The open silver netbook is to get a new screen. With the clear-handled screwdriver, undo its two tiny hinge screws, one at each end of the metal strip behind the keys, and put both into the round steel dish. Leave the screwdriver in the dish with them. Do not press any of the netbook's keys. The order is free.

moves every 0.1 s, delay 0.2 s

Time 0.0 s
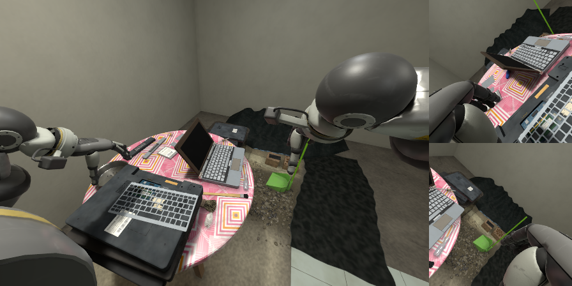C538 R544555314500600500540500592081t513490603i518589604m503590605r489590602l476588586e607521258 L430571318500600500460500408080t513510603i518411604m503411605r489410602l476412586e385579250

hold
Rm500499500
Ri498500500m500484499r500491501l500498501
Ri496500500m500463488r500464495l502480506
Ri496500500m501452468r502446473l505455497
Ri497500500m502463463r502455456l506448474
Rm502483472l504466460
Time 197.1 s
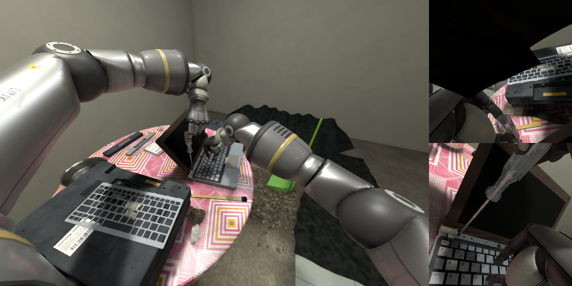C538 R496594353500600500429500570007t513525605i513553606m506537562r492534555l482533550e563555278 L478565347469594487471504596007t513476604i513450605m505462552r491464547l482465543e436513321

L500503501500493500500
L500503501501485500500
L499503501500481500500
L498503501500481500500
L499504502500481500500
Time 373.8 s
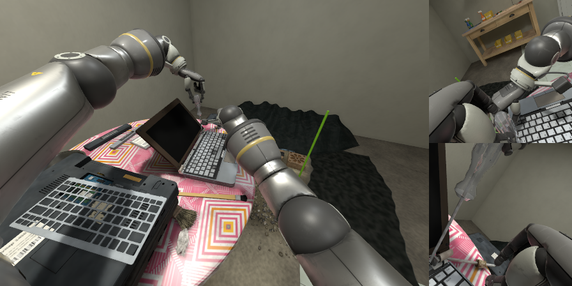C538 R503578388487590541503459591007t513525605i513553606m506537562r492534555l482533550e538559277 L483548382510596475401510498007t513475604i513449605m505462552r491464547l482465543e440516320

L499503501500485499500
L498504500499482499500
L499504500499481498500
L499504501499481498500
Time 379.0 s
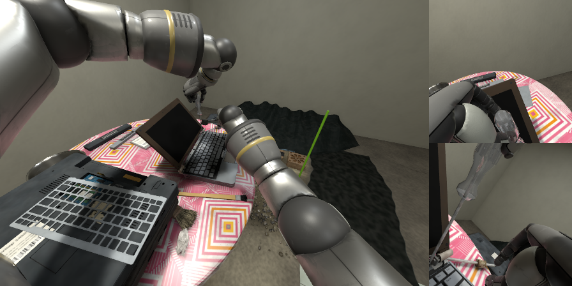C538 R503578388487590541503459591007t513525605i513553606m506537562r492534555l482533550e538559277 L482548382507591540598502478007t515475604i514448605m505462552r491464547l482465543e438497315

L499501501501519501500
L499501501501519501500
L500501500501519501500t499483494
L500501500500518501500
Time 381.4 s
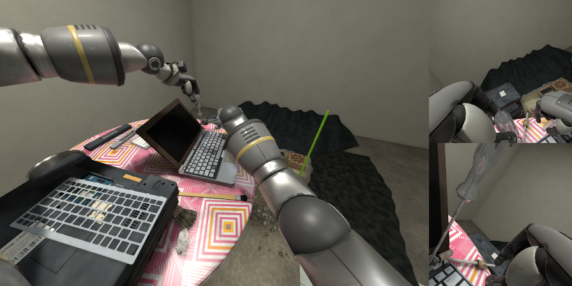C538 R503578388487590541503459591007t513525605i513553606m506537562r492534555l482533550e538559277 L482548382536593499464514408007t514475604i513449605m505462552r491464547l482465543e403507304

L501501501501519502500
L501502501501519502500
L501502501501519502500
L501501501500518501500
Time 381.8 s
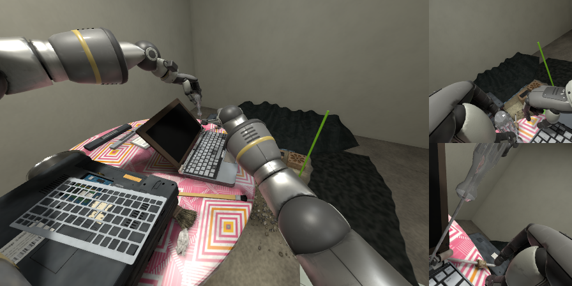C538 R503578388487590541503459591007t513525605i513553606m506537562r492534555l482533550e538559277 L483548382533594491439514422007t514475604i513449605m505462552r491464547l482465543e406511307

L501501500500518501500
L501501500501519502500
L501501501501519502500
L502501501501519501500
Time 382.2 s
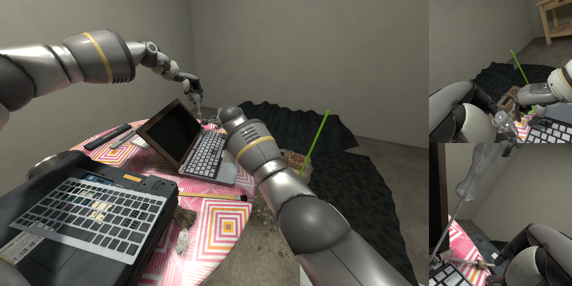C538 R503578388487590541503459591007t513525605i513553606m506537562r492534555l482533550e538559277 L483548382527595483419513442007t514475604i513449605m505462552r491464547l482465543e412514311

L501501500501519501500
L501502500501518502500t499483494i503518493
L501501501501518502500
L501501501501519502500
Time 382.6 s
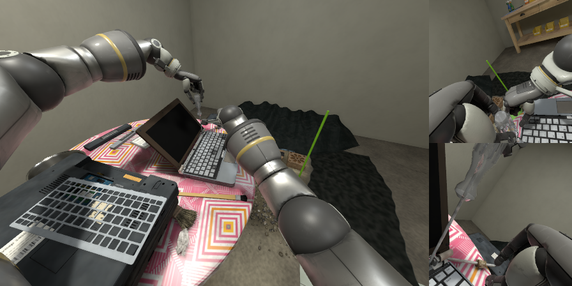C538 R503578388487590541503459591007t513525605i513553606m506537562r492534555l482533550e538559277 L483548382520595478406512468007t514475604i513449605m505462552r491464547l482465543e422516316

L501501500501519502500
L502501500501517502500
L501501500500509501500
L500501500500503501500
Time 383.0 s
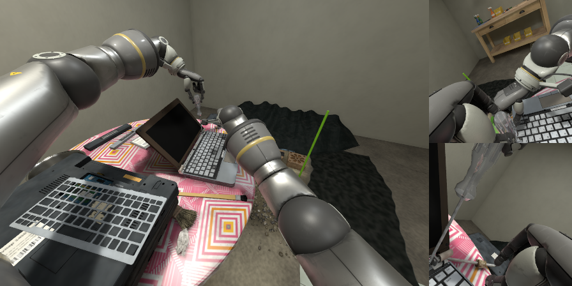C538 R503578388487590541503459591007t513525605i513553606m506537562r492534555l482533550e538559277 L483548382511596475401511495007t512475604i513449605m505462552r491464547l482465543e438516320

hold
hold
hold
L500502500
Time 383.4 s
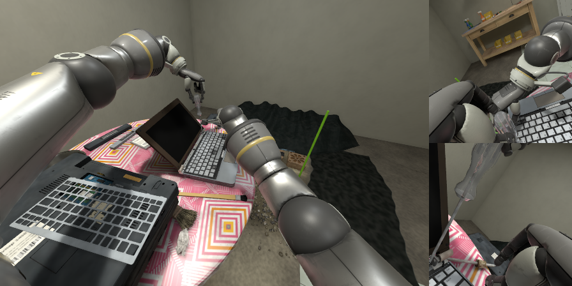C538 R503578388487590541503459591007t513525605i513553606m506537562r492534555l482533550e538559277 L483548382510596475401510498007t512475604i513449605m505462552r491464547l482465543e440516320

L501503500500498500500
L500503501500491499500
L498503501499484499500
L498504501499481499500
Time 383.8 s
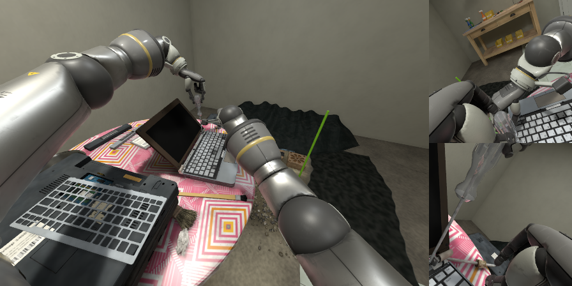C538 R503578388487590541503459591007t513525605i513553606m506537562r492534555l482533550e538559277 L483548382512596475401510492007t512475604i513449605m505462552r491464547l482465543e435516320

L499504501499481499500
L499504500499481498500
L499504500499481498500
L499504500499481498500t503483494
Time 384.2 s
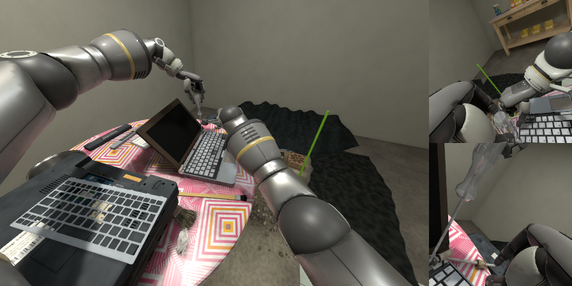C538 R503578388487590541503459591007t513525605i513553606m506537562r492534555l482533550e538559277 L483548382520595478407512465007t511475604i513449605m505462552r491464547l482465543e421515316

L499504500499480499500
L498504500499480499500
L499504500499481498500
L499505500499481498500t505483495
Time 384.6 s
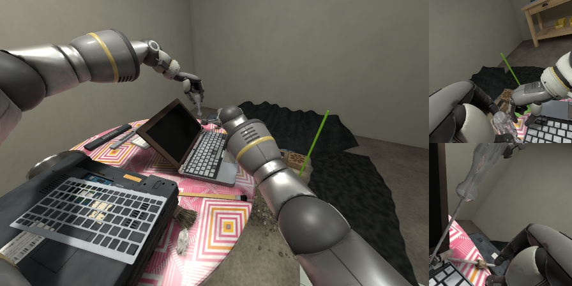C538 R503578388487590541503459591007t513525605i513553606m506537562r492534555l482533550e538559277 L483548382528595484421513440007t510475604i513449605m505462552r491464547l482465543e411513311

L499505500499481499500
L499504500499481499500
L500504500499481498500
L499504499499480498500t507483495i502517494
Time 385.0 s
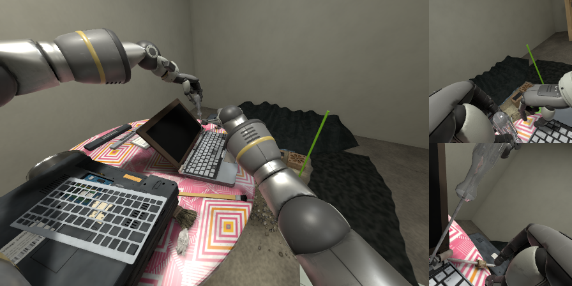C538 R503578388487590541503459591007t513525605i513553606m506537562r492534555l482533550e538559277 L483548382533594492441514420007t510475604i514449605m505462552r491464547l482465543e406510307

L499505499498480499500
L500505499498481499500
L500505500499481499500
L499505500499481499500
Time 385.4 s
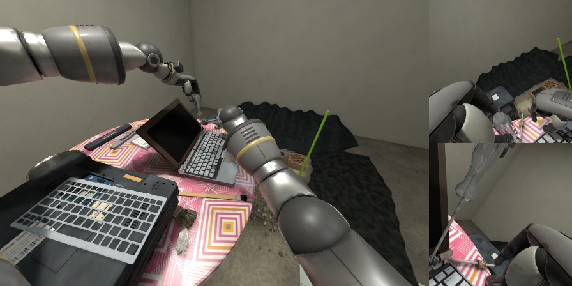C538 R503578388487590541503459591007t513525605i513553606m506537562r492534555l482533550e538559277 L483548382537593500467513407007t510475604i513449606m505462552r491464547l482465543e404504304

L500505499499480498500t508482494i503517493
L500505499499480498500
L499505500498480499500
L500505500498480499500
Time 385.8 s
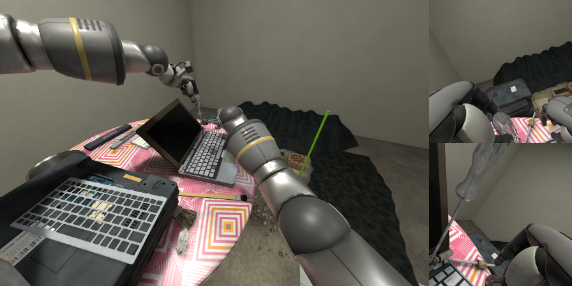C538 R503578388487590541503459591007t513525605i513553606m506537562r492534555l482533550e538559277 L483548382538592510495513401007t510475604i513449605m505462552r491464547l482465543e406499303

L501504499499481499500t509482495
L500504500499481499500
L500504500499480499500
L500505499499480499500
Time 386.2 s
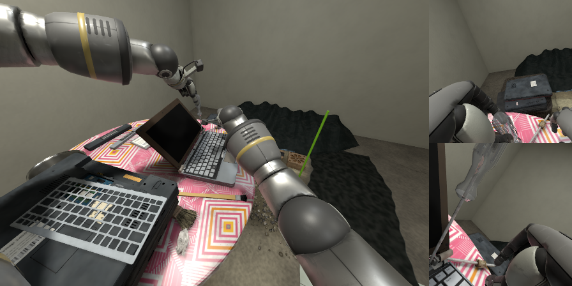C538 R503578388487590541503459591007t513525605i513553606m506537562r492534555l482533550e538559277 L483548382535592519523511403007t510475604i513449605m505462552r491464547l482465543e410496304

L500505499498480498500
L500505500498480498500
L501504500499480499500
L501504499499481499500t510482494
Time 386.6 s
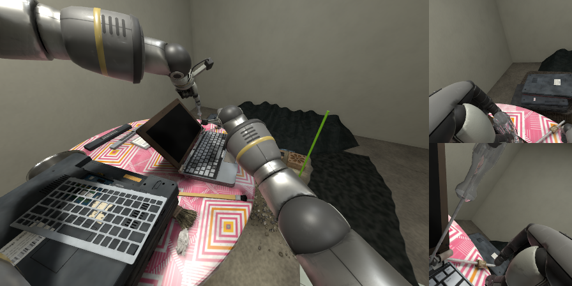C538 R503578388487590541503459591007t513525605i513553606m506537562r492534555l482533550e538559277 L482548382531591527550509414007t511475604i513449605m505462552r491464547l482465543e416494307

L501505500499481499500
L501505500499480499500
L501505500498480499500
L501505500498480499500
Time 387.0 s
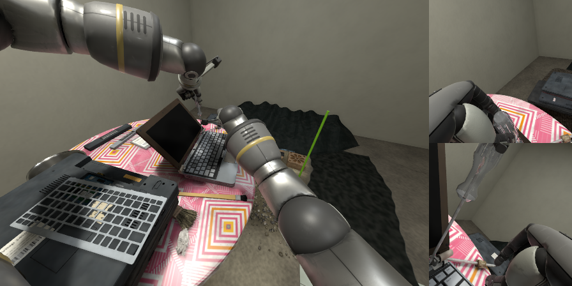C538 R503578388487590541503459591007t513525605i513553606m506537562r492534555l482533550e538559277 L483549382524591534572507431007t513476604i513449605m505462552r491464547l482465543e424491309

L501505500499480499500
L501505500499481498500
L500505500498481498500
L501505500498480499500
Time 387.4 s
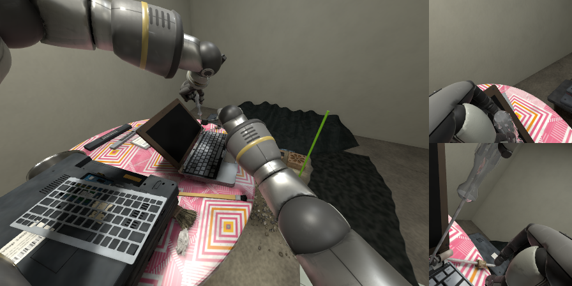C538 R503578388487590541503459591007t513525605i513553606m506537562r492534555l482533550e538559277 L483549382515591539589504454007t513476604i513449605m505462552r491464547l482465543e433491312

L502505500499480499500
L502505500499480499500
L501505500498482498500
L500505500499489499500t506482494i503516494
